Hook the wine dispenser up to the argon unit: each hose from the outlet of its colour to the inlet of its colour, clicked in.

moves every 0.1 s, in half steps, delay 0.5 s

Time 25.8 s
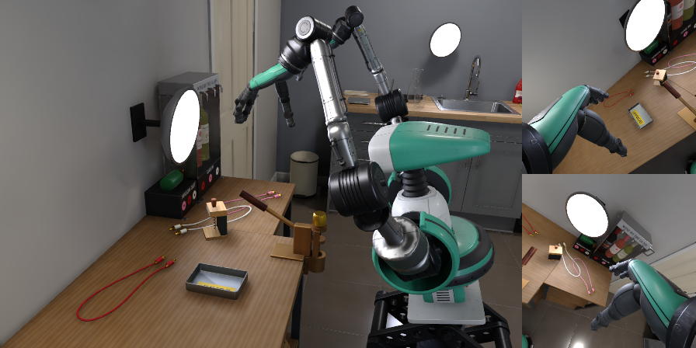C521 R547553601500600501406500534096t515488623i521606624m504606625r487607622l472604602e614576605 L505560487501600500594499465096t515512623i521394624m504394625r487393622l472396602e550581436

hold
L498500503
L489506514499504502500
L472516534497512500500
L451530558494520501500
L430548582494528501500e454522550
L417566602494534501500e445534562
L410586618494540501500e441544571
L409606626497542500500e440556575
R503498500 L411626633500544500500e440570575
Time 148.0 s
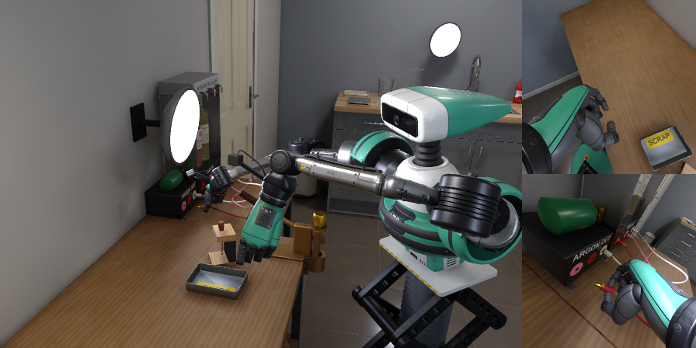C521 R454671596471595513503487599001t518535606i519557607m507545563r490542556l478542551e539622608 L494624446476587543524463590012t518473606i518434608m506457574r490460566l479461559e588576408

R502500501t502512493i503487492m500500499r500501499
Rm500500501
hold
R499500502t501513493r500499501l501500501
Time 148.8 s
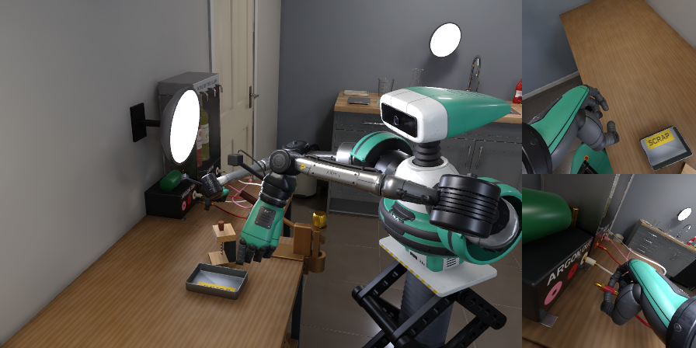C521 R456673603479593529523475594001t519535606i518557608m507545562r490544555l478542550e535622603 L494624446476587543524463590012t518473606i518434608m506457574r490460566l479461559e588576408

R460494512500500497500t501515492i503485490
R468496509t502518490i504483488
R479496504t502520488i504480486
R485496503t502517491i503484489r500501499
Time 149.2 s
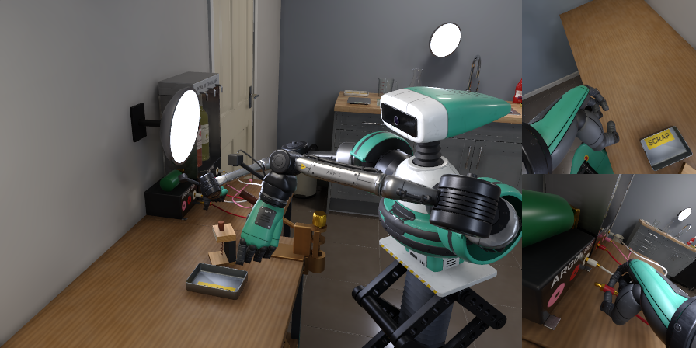C521 R453672604479593529523475594001t518535606i518557608m507545562r490543556l478542551e533620600 L494624446476587543524463590012t518473606i518434608m506457574r490460566l479461559e588575409

R490498503t501513494i502487492
R493500502i502487492
hold
Rt502516491i501484489
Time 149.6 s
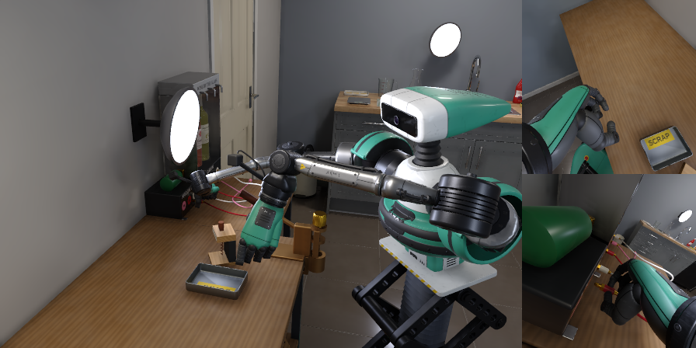C521 R445672606481594529523476594001t518535606i519557608m507545562r490543556l478542551e529620593 L494624446476587543524463590012t518473606i518434608m506457574r490460566l479461559e588576408

Rt503519489i502481487r500499500
R498500499t503522486i503479484
Rt503518490i503482488m500500499r500500499
Rt503514493i503486491
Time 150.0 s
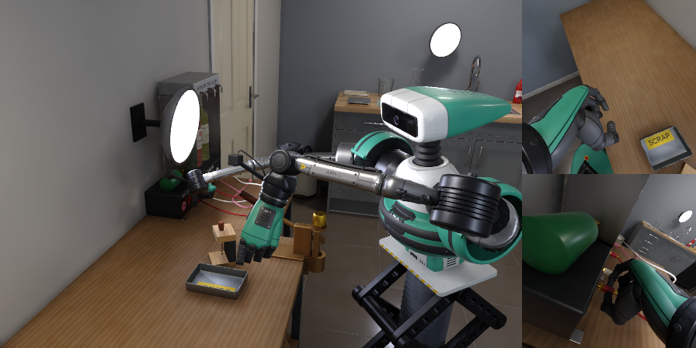C521 R444671607481594529523475594001t518535606i521557608m507545562r490544555l478542551e528620591 L494624446476587543524463590012t518473606i518434608m506457574r490460566l479461559e588576409

R497500500t503517490i503483488r499501500
R493500500500504503500t503517491i504484489
R487500500501506506500t503517490i504483488m500500501
R483502499502508507500t503520488i504481486
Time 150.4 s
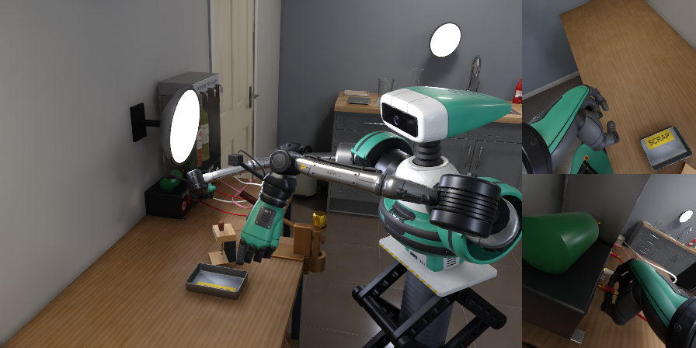C521 R443671607481594529523476594001t518535606i519557608m507545562r490543555l478542551e528620591 L494624446476587543524463590012t518473606i518434608m506457574r490460566l479461559e588576408

R480504500504510508500t504523485i505478483
R477504500503510510500t505525483i506476481
R474504501501510508500t506527481i506474478
R472504501501508508500t506527480
R476506499502506507500
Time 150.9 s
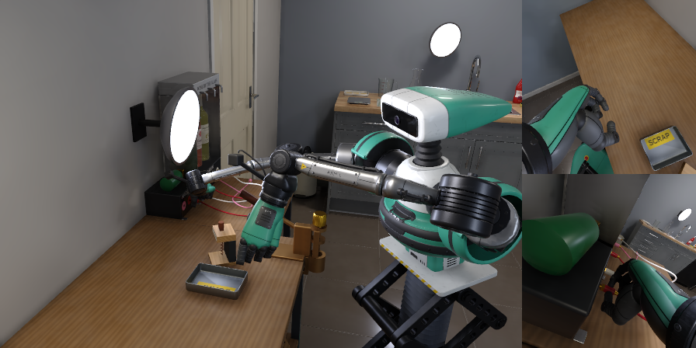C521 R442671607479593530526476594001t517535606i519557608m507545562r489544555l478542551e527621588 L495624446476587543524463590012t518473606i518434608m506457574r490460566l479461559e588576408

Rt508526481
hold
hold
Rt510524483
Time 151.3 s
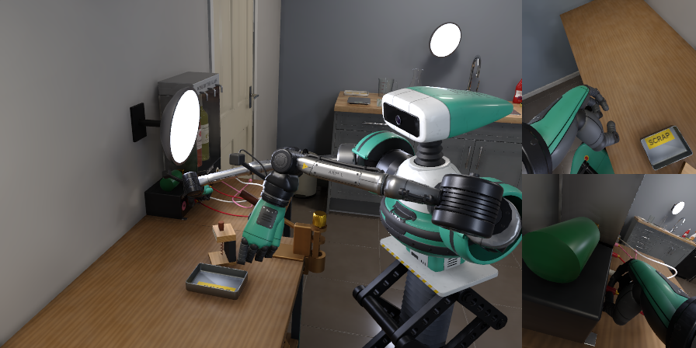C521 R440672607477591533534476591000t515536605i518558608m507545562r489544555l478542551e524622579 L495623446476587543524463590012t518473606i518434608m506457574r490460566l479461559e588576409

R487504500
R492504501500494497500
R498504503498488496500
R504502505498486496500
R508502506498488496500
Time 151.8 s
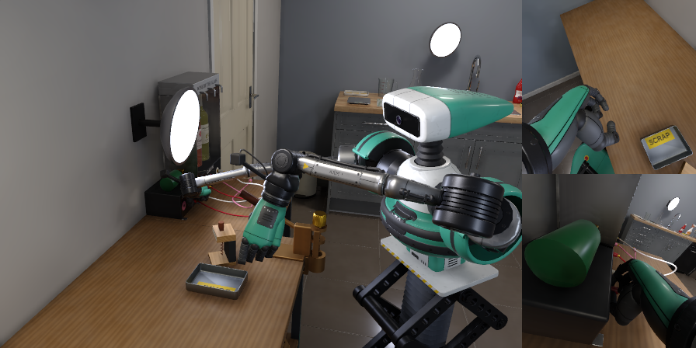C521 R438672607475590535537476590000t511538603i518559607m507545562r489544555l478542551e524622576 L495623446476587543524463590012t518473606i518434608m506457574r490460566l479461559e588576408

R506502505500492497500
R505502504500496497500
hold
hold
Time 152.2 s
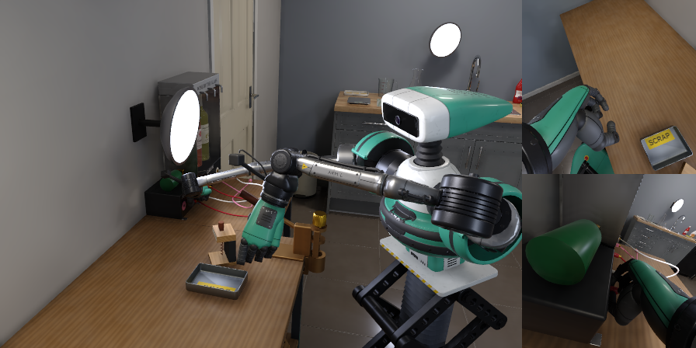C521 R439672607474591533532476592000t512538604i519559607m507545562r489544555l478542551e526621584 L495624446476587543524463590012t518473606i518434608m506457574r490460566l479461559e588576408

R502500501500500500500
hold
hold
hold
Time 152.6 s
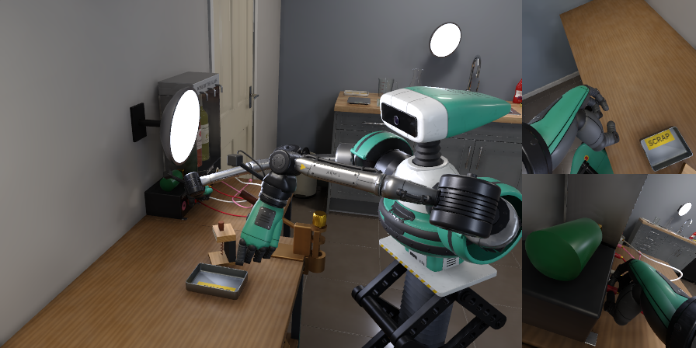C521 R439672607474591532528476593000t514537604i519559607m507545562r489544555l478542551e527621588 L494624446476587543524462590012t518473606i518434608m506457574r490460566l479461559e588576408

Rt506521486i505477484
Rt502509495i501490495
Rt500499500i500500501
Rt500499500i500501500
Rt500498500i500501500
Ri500502499
R500500503t500495500i500504499m500500501r500499501l500500501
Rt502492502i500507499m500499505r500498504l500498504
Rt503492502i499504500m500499506r500498506l500499503
Rt503497501m500500506r500499503l501498505
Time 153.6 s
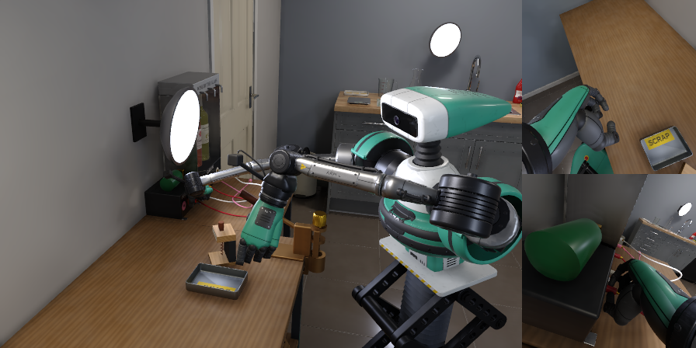C521 R440672607474591532528476593003t514535605i518560608m507545562r489544555l478542551e527621588 L494624446476587543524463590012t518473606i518434608m506457574r490460566l479461559e588576408

R501498498m500500506r501497504l500500503
R508494496504500498500m500499505r501498504l500500503
R519488495510500497500t500501500
R538476494516496495500m500499502r500501503l501499503 L504502495
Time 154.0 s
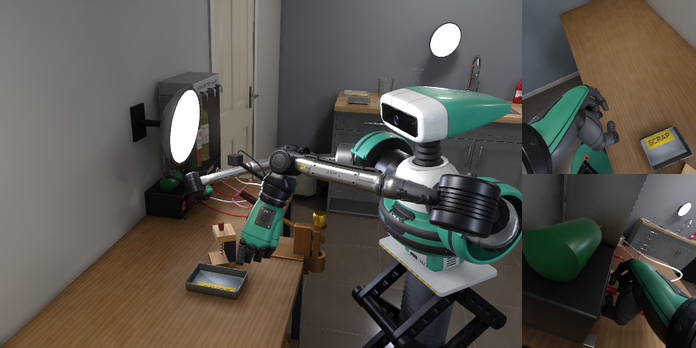C521 R440672607474591532528476593013t516527606i518566607m507544567r490542559l478541554e527621588 L494624446476587543524463590012t518473606i518434608m506457574r490460566l479461559e588576409

R555464494518490493500l501499502 L506506489497502500500
R573458503512480491500 L511510478496506502500
R583460513503470492500 L516514469493508502500
R596460523496464492500 L519518462493508502500
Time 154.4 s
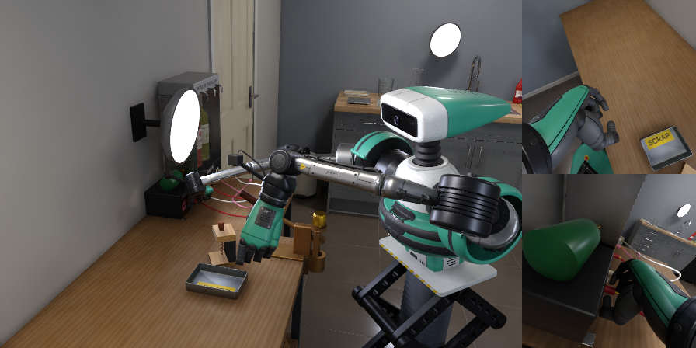C521 R441671607475590534527473592013t517527606i517566607m507544573r491539564l478540558e527621589 L494624446476587543524463590012t518473606i518434608m506457574r490460566l479461559e588576408

R609456528492458491500 L522522454490510503500
R617452531490452490500 L523526450490510503500
R617452531490452490500 L523526450490510503500e536510472
R602458525492458491500 L521522456490510503500
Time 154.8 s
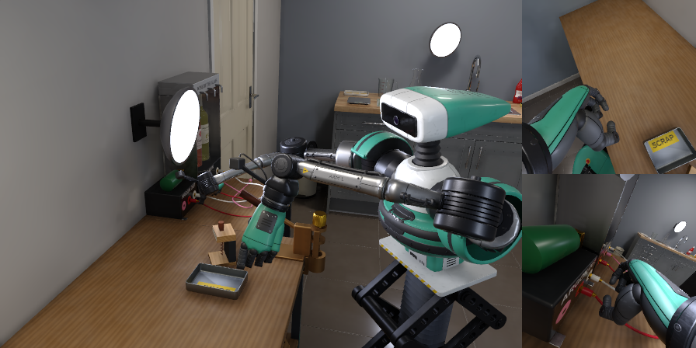C521 R454663607474588539514464592012t517528606i517566607m507543574r490540566l479539559e537617607 L496626442477588541527465590012t518473606i518434608m506457574r490460566l479461559e591577405

R575468517492468494500 L514516468493508502500
R544480511495480496500e575500520 L507510480
L500506490
R502498501498498499500 L500502497
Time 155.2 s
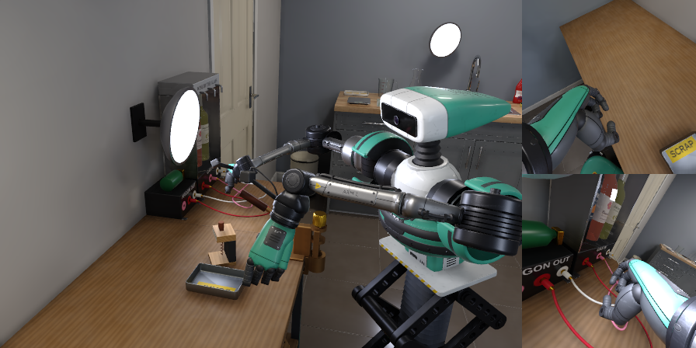C521 R477654613469592525482469593012t517528606i517566607m507543574r490540566l479539559e564611628 L500631432478590537534471590012t518473606i518434608m506457574r490460566l479461559e597580399

R500502500
hold
hold
L500498500
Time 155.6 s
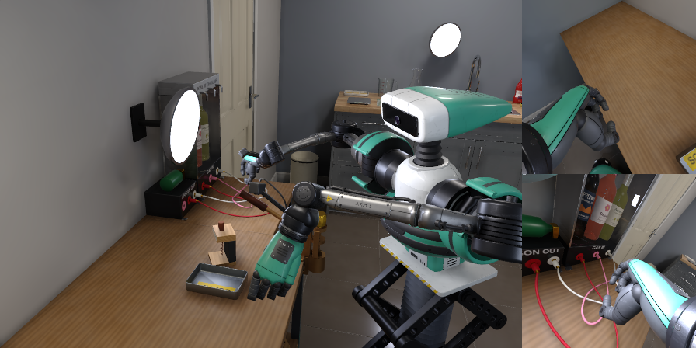C521 R488649615467593517467472590012t517528606i517566607m507543574r490540566l479539559e582610634 L503633427478591536538474589012t518473606i518434608m506457574r490460566l479461559e601581397

R497498500 L501498498
hold
hold
hold
